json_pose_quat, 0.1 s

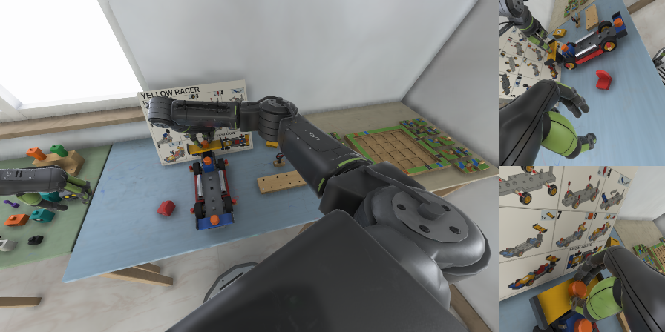R 583 -140 136, 1 0 -100, 37 -93 0, 21, tips 15 29 124, 24 65 125, 6 66 125, -10 42 56, -22 42 51. L 505 252 178, 0 1 -100, -2 100 1, 33, tips 16 -23 124, 24 -70 126, 6 -71 125, -10 -41 66, -21 -39 59. Base. Camera 88 -37 587, 53 -33 -78, -53 -85 0
{"right": {"position": [0.583, -0.140, 0.136], "rotation": [0.001, -0.982, -0.186, -0.004], "gripper": 0.021, "thumb": [0.015, 0.029, 0.124], "index": [0.024, 0.065, 0.125], "middle": [0.006, 0.066, 0.125], "ring": [-0.010, 0.042, 0.056], "little": [-0.022, 0.042, 0.051]}, "left": {"position": [0.505, 0.252, 0.178], "rotation": [0.000, -0.010, 1.000, 0.003], "gripper": 0.033, "thumb": [0.016, -0.023, 0.124], "index": [0.024, -0.070, 0.126], "middle": [0.006, -0.071, 0.125], "ring": [-0.010, -0.041, 0.066], "little": [-0.021, -0.039, 0.059]}, "base": [0.000, 0.000, 0.000]}

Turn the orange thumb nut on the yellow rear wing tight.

{"right": {"position": [0.583, -0.140, 0.135], "rotation": [0.001, -0.983, -0.181, -0.004], "gripper": 0.006, "thumb": [0.017, 0.042, 0.120], "index": [0.023, 0.059, 0.123], "middle": [0.006, 0.059, 0.122], "little": [-0.021, 0.041, 0.052]}, "left": {"position": [0.504, 0.252, 0.179], "rotation": [0.001, -0.010, 1.000, 0.003], "gripper": 0.032}}
